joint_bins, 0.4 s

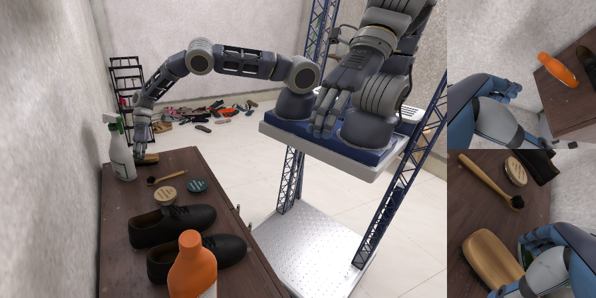R joints 38 75 -20 61 66 66 -141, 685 -506 58, 11 -8 -99, 58 82 0, 74, tips 13 -4 105, 18 83 106, 3 83 105, -10 83 102. L joints -2 -6 -12 126 12 24 -19, 600 175 421, 0 0 -100, -100 0 0, 81, tips 13 10 103, 18 -89 104, 3 -89 105, -11 -90 102. Torso joints 637. Camera 991 335 592, -57 -63 -52, -75 66 1

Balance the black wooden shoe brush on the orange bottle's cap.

129 132 129 124 128 127 128 232 128 128 128 128 128 128 128 128 128 128 128 128 128 128 128 128 128 128 128 255 128 128 128 128 128 128 128 128 128 128 128 128 128
